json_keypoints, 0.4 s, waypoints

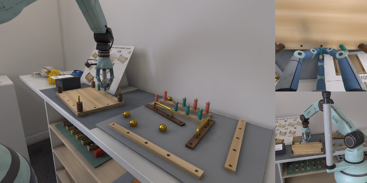R 491 323 64, 0 0 -100, 58 81 0, 9, tips 0 -13 146, 11 6 146, -10 6 146. Base. Camera 33 -362 284, 69 66 -30, 70 -71 3
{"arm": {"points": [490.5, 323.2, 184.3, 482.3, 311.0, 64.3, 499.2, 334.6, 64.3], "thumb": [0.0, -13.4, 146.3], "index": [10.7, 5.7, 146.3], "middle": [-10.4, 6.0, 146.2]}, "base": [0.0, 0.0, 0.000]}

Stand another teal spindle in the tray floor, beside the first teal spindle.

{"arm": {"points": [490.3, 323.1, 182.5, 484.7, 315.0, 62.5, 496.4, 331.3, 62.6], "thumb": [0.0, -2.4, 141.3], "index": [-3.3, -0.3, 138.3], "middle": [1.6, -2.0, 139.2]}, "base": [-0.2, -0.2, 0.000]}
